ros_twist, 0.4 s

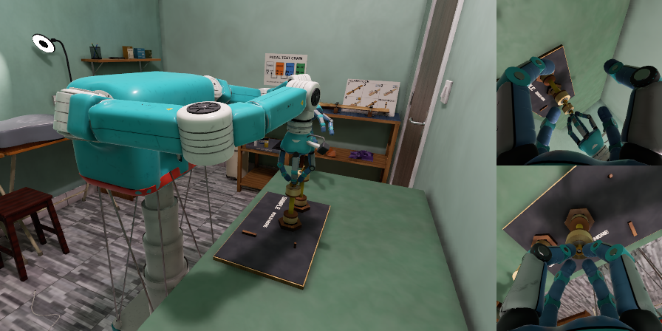R 472 -24 161, 1 0 -100, -99 -16 -1, 15, tips 0 -14 123, 14 0 123, 0 14 124, -15 0 123. L 488 252 209, 49 -49 -72, 81 55 18, 77, tips 0 45 123, 45 0 123, 0 -45 123, -44 0 123. Base. Camera 603 -717 469, -33 87 -37, 93 37 3

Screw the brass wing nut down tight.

right_twist: {linear: {x: 0.000, y: 0.001, z: -0.021}, angular: {x: 0.00, y: 0.00, z: -0.87}}
right_gripper: {position: 0.015}
right_thumb: {thumb_x: 0.000, thumb_y: 0.000, thumb_z: 0.000}
right_index: {index_x: 0.000, index_y: 0.000, index_z: 0.000}
right_middle: {middle_x: 0.000, middle_y: 0.000, middle_z: 0.000}
right_ring: {ring_x: 0.000, ring_y: 0.000, ring_z: 0.000}
left_twist: {linear: {x: 0.000, y: 0.000, z: 0.000}, angular: {x: 0.00, y: 0.00, z: 0.00}}
left_gripper: {position: 0.077}
left_thumb: {thumb_x: 0.000, thumb_y: 0.000, thumb_z: 0.000}
left_index: {index_x: 0.000, index_y: 0.000, index_z: 0.000}
left_middle: {middle_x: 0.000, middle_y: 0.000, middle_z: 0.000}
left_ring: {ring_x: 0.000, ring_y: 0.000, ring_z: 0.000}
cmd_vel: {linear: {x: 0.000, y: 0.000}, angular: {z: 0.000}}
